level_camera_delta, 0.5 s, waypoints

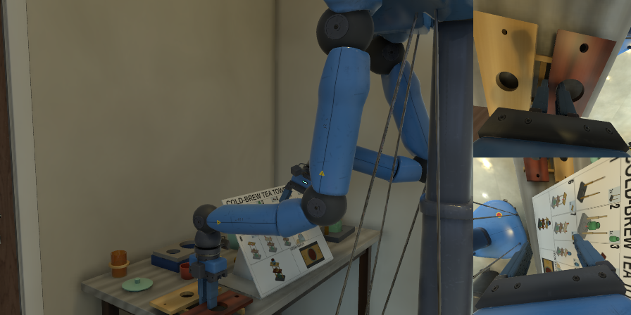R 170 318 1258, -42 91 0, -75 -34 56, 83. L -77 502 1066, 0 100 0, 76 0 -65, 18. Base. Camera 531, 0 11 99, 100 0 0

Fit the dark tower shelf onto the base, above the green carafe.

R500500500 L482447514500494499491 B500500500
